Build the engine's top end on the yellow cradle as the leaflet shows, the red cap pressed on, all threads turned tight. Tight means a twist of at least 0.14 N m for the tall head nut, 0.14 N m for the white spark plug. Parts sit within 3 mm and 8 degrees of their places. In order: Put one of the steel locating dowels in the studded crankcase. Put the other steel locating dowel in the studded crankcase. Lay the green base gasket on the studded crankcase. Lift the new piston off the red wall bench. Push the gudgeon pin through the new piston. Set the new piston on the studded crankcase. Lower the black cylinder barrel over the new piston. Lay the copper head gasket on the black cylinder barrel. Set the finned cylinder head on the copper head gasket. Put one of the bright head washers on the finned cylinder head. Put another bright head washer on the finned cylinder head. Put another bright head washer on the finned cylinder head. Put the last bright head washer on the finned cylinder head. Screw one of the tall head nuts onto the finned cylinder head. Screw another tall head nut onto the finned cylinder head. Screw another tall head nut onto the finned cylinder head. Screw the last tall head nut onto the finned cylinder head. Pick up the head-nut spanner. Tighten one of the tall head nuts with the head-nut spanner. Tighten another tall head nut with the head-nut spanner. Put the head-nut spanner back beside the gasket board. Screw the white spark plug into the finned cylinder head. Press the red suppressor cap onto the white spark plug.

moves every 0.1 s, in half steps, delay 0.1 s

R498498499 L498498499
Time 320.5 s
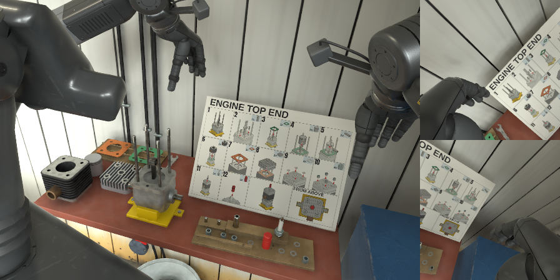C531 R568568358500600500551500586096t515488623i521606624m504606625r487607622l472604602e582560274 L492564422500600500449500414096t515512623i521394624m504394625r487393622l472396602e407550402

B501503506
B503512520
B505523539
B506531553
B507535558
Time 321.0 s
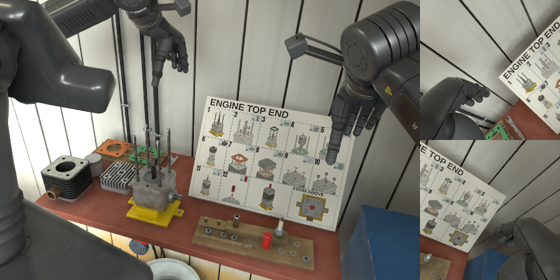C531 R558569371499600500544500590096t515488623i521606624m504606625r487607622l472604602e579559286 L477564429499600500456500410096t515512623i521394624m504394625r487393622l472396602e397550403

B507535557
B505527545
B503517530
hold
hold
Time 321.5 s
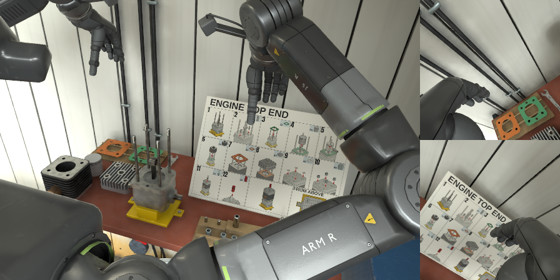C531 R529568398500600500529500596096t515488623i521606624m504606625r487607622l472604602e565560319 L440564442501600500471500404096t515512623i521394624m504394625r487393622l472396602e364550402

hold
hold
hold
hold
hold
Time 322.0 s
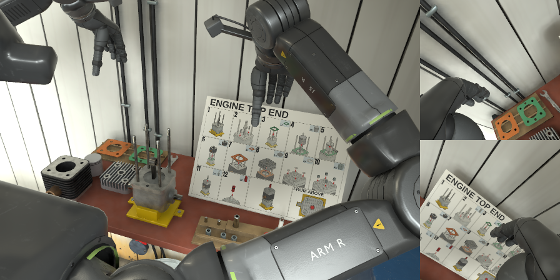C531 R531568397500600500529500596096t515488623i521606624m504606625r487607622l472604602e565560319 L441564442500600500471500404096t515512623i521394624m504394625r487393622l472396602e365550402

hold
hold
L498498498 E488497
E463491
E436484
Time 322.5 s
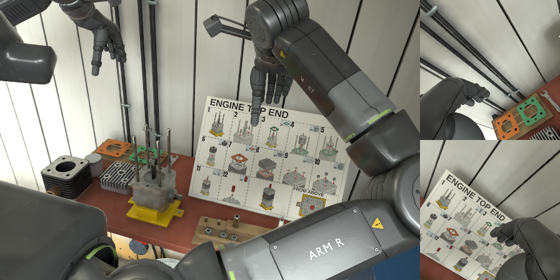C531 R531568397500600500529500596096t515488623i521606624m504606625r487607622l472604602e565560319 L442564441500600500471500404096t515512623i521394624m504394625r487393622l472396602e365550402

E424481
E435483
R498498498
hold
hold
